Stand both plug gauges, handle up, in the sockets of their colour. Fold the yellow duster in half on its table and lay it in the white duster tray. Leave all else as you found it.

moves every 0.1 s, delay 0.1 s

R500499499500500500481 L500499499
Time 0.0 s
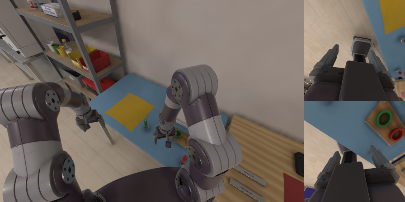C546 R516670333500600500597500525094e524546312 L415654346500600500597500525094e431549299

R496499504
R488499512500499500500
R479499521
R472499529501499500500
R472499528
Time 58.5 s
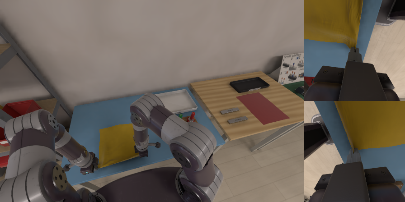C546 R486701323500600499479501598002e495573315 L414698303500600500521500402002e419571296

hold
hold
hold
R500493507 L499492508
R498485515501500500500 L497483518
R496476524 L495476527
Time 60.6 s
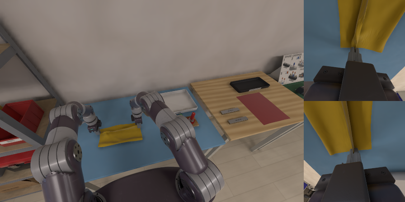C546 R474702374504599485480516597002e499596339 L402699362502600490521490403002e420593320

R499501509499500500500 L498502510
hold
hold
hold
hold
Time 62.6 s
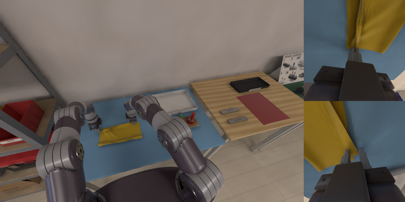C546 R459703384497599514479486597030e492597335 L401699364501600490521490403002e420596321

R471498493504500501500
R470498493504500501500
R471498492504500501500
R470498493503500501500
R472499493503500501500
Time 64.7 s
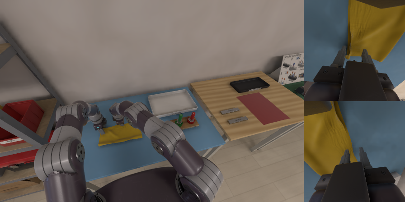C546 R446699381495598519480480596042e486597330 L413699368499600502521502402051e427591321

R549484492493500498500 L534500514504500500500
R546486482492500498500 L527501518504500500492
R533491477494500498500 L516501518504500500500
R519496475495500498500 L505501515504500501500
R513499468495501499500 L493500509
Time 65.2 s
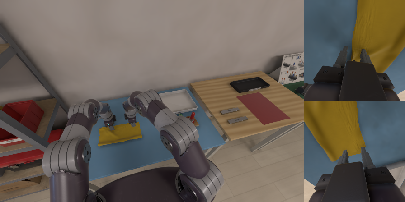C546 R465693374497600509480490597042e495583331 L424700377498600508521509403043e433593323

R514499460495501499500 L485500504502500500500
R516499456495501499500 L479499501502500500500
R516501457495501498500 L476499498
R513506467495500498500 L475499497
R508511479 L476499498
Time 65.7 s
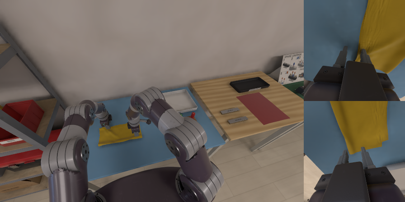C546 R473694355500600502481498598042e497576325 L413700378498599510521511403043e427595323

R504514489498500500500 L476499499
R502514495 L478499498
R501509498 L480499497
L483497497
L489487497500500500500
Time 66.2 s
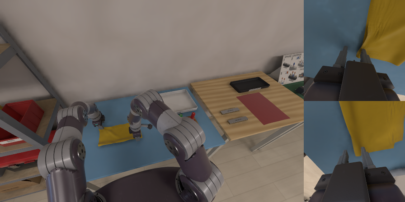C546 R474699351500600500481500598042e496579326 L402700377498599510521511403043e421596322

L495478494499500500500
L505477480498500500500
R501499499 L514483463497500500500
L519490452496501499500
L521495448495501499500
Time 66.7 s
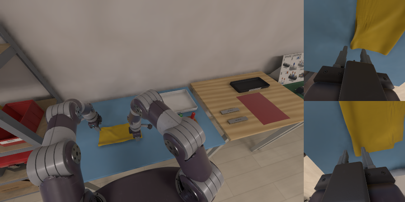C546 R474699351500600500481500598042e496579326 L405691364499600507520507402043e422582316

L522497448495501499500
L522499450495501499500
L518504459
L513509470497500499500
L508514483
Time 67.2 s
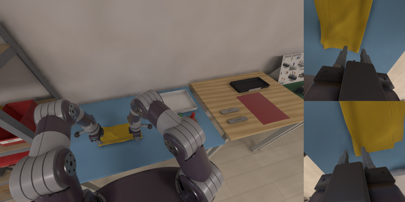C546 R474699352500600500481500598042e495579326 L414693342500600501520501402043e425574310

L504516492
L502511497
hold
hold
hold
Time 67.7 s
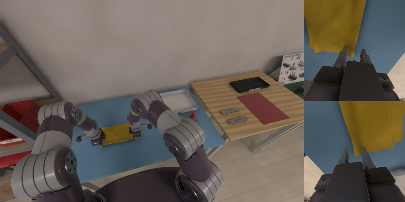C546 R474699352500600500481500598042e496579326 L415697340501600500520500402043e425577311

hold
R501500500 L500500500
R501503505502500500500 L498503505502501501500
R500507510504500500500 L496507509504501502500
R500511507 L497510507
R500512503 L499511503
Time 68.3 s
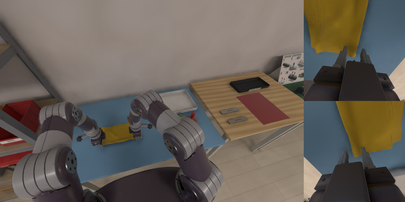C546 R473701354500600503481497598042e495582327 L414700343499600503519503402043e425580312

R501511500501500501500 L501509500
R501507500 L501507499
R501505499 L501504499
R501504498 L501503498
R502503496 L501502496
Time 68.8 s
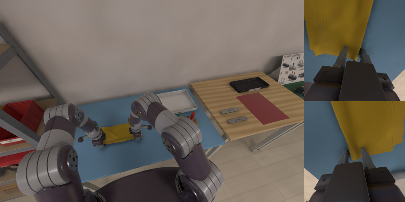C546 R473705356499600504481496598042e494585329 L413703344499600504519504402043e424583314

R502503492 L502502492
R503503490 L503502490
R503503489 L503502489
R503502491 L502502492
R502502495499500500493 L501501496499500500492
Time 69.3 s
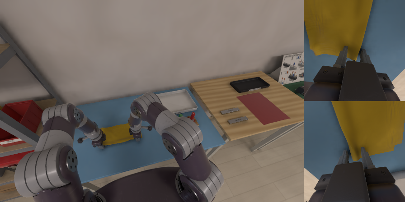C547 R474705353499600505481495598041e494583326 L414703341499600505519505402042e424582311

R501502500 L501501500
R500502503499501500491 L500501502499500500491
R500501505 L500501504
R500502504500500500492 L500502504499500500490
R500502505 L499502505500500500490
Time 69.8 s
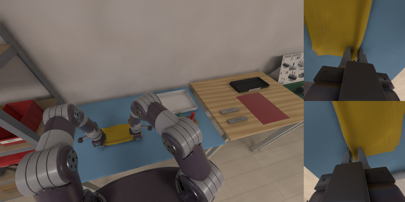C546 R473705355499600504481496598017e494584328 L413703343498600504519504402016e424582314

R500502505500500500492 L500501505500500499493
R501502504 L499501504
R502502503500500500495 L498501503500500500494
R503502502 L497501502500500500494
R503501502 L497501501500500500495
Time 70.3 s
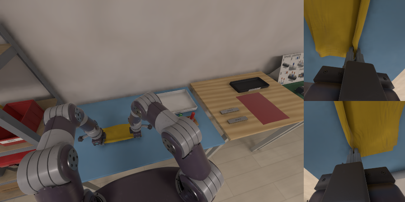C546 R474705356499600504481496598003e495584329 L413702344499600503519503402011e424583314

L498502500501500500495
L499502500501500501495
hold
hold
hold
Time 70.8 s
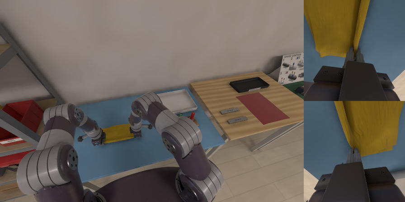C546 R474705356499600504481496598003e495584329 L412703344499600504519504402011e424583314

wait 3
R502500500 L499500500
R502499500 L499498500
R501497501 L499497501
R501493502 L499494502
R500485507502500502500 L498486508503500501500
R499476514504500504500 L497476514505501502500
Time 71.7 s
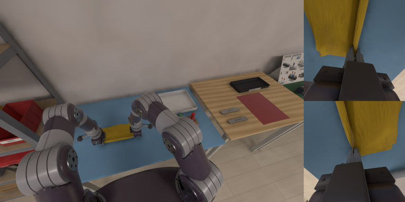C546 R474703357499600504481496598003e496582328 L412701345499600504519504402010e425580312

R497465521506500505500 L496465522507501503500
R496457526508500505500 L495457527509500503500
R496455530509500506500 L495455531510500503500
R498456534509500506500 L497456535511500503500
R502461539509501505500 L501461540511501503500
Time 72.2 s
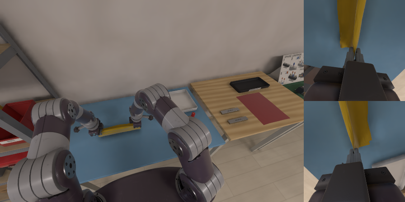C546 R471683370489598517482481597003e503569326 L410682358494598519518520404010e428568308

R506466544510501505500 L505465545511501503500
R511474548510501504500 L509473548510501502500
R515480550510502503500 L513479551510501501500
R517483552511502502500 L516483553511501500500
R518484552511502501500 L517484552511501500500
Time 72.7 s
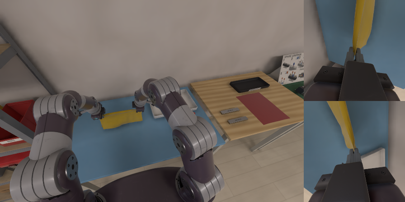C546 R474669392482593532486466593003e509567329 L413668380491593535516536408010e431567310

R518485551511501500500 L517485552511501500500
R518486551511501500500 L516485551511501500500
R518485552511501500500 L516485552511500499500
R519485552511500499500 L516485552511500499500
R519485550511500499500 L516485551511500499500
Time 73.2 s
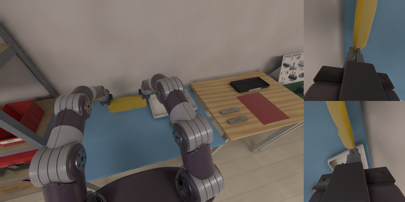C546 R483661422481585550488448584003e515574338 L422659410492585553515553417010e436578320

R518486547511500499500 L515485548510499498500
R514488537509500499500 L512488537508499498500
R510492526506500498500 L508492525506500499500
R506495513 L504495512
L500497503502500500500
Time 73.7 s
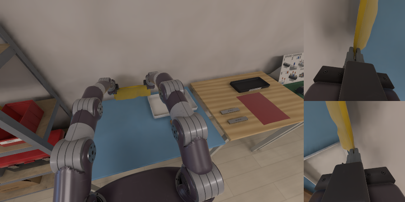C547 R490656442482577561486437576003e518582344 L429654430494577563517563424010e439590326

R501499498501501500500
hold
hold
L499500498
hold
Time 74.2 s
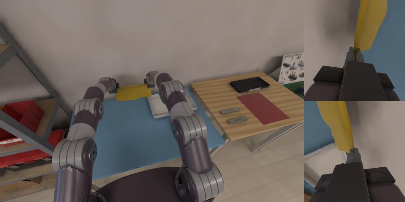C547 R490655442482577562487436576003e518582344 L429654430494576564517564425010e439590327

hold
hold
hold
hold
hold
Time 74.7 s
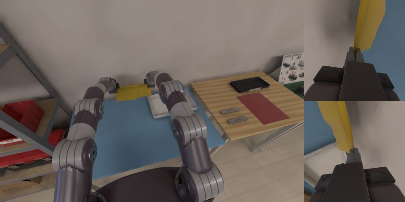C547 R490655442482577562487436576003e518582344 L429654430494576564517564425010e439590326

hold
hold
hold
hold
hold
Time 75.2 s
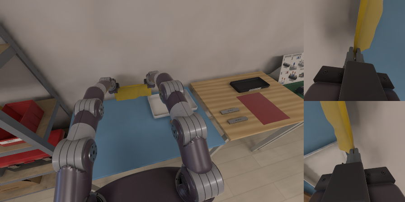C547 R490655442482577562487436576003e518582344 L429654430494576564517564425010e439590326

B500495500
B500486501
B500474501
B499463502
B499453502
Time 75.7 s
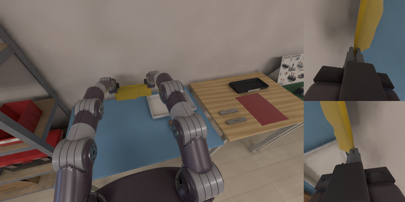C546 R491655443483577562487436576003e522582345 L430654431495576564517564425010e443590327

B499445502
B500439503
R501501499 B500435503
B499431503
B499432503
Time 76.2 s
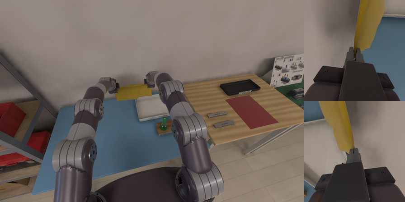C547 R490655443483577562487436576003e522583345 L429654430495576564517564425010e443590327

B499433503
B499436503
B499442503
B500449502
B500457502
